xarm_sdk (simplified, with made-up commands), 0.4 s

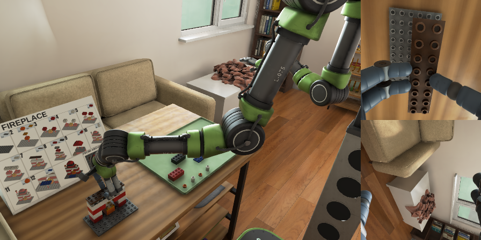R 538 -410 270, 83 -23 -50, 51 -4 86, 126, tips 0 -75 146, 12 74 147, -12 74 147. L 460 538 97, 3 2 -100, 100 2 3, 20, tips 0 19 129, 12 -19 131, -12 -19 130. Base. Camera -146 858 751, 58 -64 -50, -72 -69 4
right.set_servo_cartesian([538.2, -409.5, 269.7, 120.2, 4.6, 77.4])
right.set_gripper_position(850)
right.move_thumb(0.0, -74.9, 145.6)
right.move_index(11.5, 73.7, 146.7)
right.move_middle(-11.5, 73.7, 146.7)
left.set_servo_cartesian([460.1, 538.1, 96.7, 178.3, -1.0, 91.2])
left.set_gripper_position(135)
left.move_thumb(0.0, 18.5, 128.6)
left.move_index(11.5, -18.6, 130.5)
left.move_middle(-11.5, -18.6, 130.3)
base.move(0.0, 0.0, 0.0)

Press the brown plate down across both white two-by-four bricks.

right.set_servo_cartesian([538.2, -409.6, 269.6, 120.2, 4.5, 77.4])
right.move_thumb(0.0, -74.8, 145.6)
right.move_index(11.5, 73.6, 146.8)
right.move_middle(-11.5, 73.6, 146.8)
left.set_servo_cartesian([460.4, 537.5, 94.4, 177.8, -0.2, 90.6])
left.set_gripper_position(35)
left.move_thumb(0.0, 15.9, 127.4)
left.move_index(11.5, -17.1, 130.0)
left.move_middle(-11.5, -16.6, 129.4)
base.move(0.1, -0.1, 0.0)
